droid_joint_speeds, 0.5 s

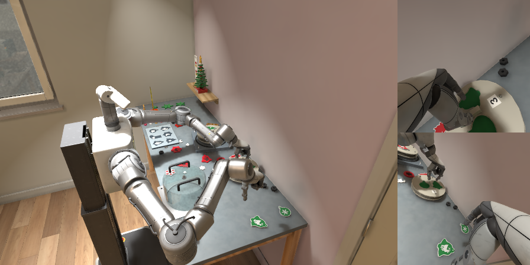R joints 31 85 -21 125 79 -63 23, 574 -381 1032, 0 0 -100, 91 42 0, 52, tips 11 4 134, 17 98 136, 7 47 80, -11 43 71. L joints 73 27 -73 91 40 -76 76, 728 -29 912, 0 0 -100, -100 10 0, 18, tips 15 -27 135, 16 -75 136, 7 -47 80, -11 -44 71. Torso joints 692. Base. Camera 108 -1081 1845, 27 81 -52, 94 -34 -3

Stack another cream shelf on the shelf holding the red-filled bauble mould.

[0.00, 0.00, 0.00, 0.00, 0.00, 0.00, 0.00, 0.50, 0.000, 0.000, 0.000, 0.000, 0.000, 0.000, 0.000, 0.000, 0.000, 0.000, 0.000, 0.000, 0.00, 0.01, 0.00, 0.01, 0.00, 0.00, 0.00, 0.82, 0.000, 0.000, 0.000, 0.000, 0.000, 0.000, 0.000, 0.000, 0.000, 0.000, 0.000, 0.000, 0.000, 0.000, 0.000, 0.000]
